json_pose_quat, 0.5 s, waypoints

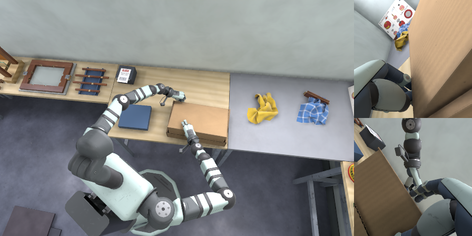R 501 6 136, 26 39 -88, 50 73 47, 67, tips 11 0 105, 20 80 105, 6 81 105, -9 34 57. L 660 157 66, 13 -23 -96, -60 75 -27, 0, tips 12 -45 100, 20 -40 105, 4 -34 100, -9 -37 47. Base. Camera 152 -284 1397, 27 27 -92, 63 -77 -4
{"right": {"position": [0.501, 0.006, 0.136], "rotation": [0.070, 0.287, 0.927, 0.232], "gripper": 0.067, "thumb": [0.011, 0.000, 0.105], "index": [0.020, 0.080, 0.105], "middle": [0.006, 0.081, 0.105], "ring": [-0.009, 0.034, 0.057]}, "left": {"position": [0.660, 0.157, 0.066], "rotation": [0.025, -0.325, 0.936, -0.133], "gripper": 0.000, "thumb": [0.012, -0.045, 0.100], "index": [0.020, -0.040, 0.105], "middle": [0.004, -0.034, 0.100], "ring": [-0.009, -0.037, 0.047]}, "base": [0.000, 0.000, 0.000]}

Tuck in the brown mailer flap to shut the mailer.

{"right": {"position": [0.478, -0.007, 0.128], "rotation": [0.070, 0.287, 0.926, 0.233], "gripper": 0.069, "thumb": [0.012, -0.001, 0.104], "ring": [-0.009, 0.033, 0.056]}, "left": {"position": [0.659, 0.157, 0.066], "rotation": [0.026, -0.325, 0.936, -0.133], "thumb": [0.012, -0.038, 0.102], "index": [0.020, -0.040, 0.104], "middle": [0.005, -0.040, 0.105], "ring": [-0.009, -0.035, 0.048]}}
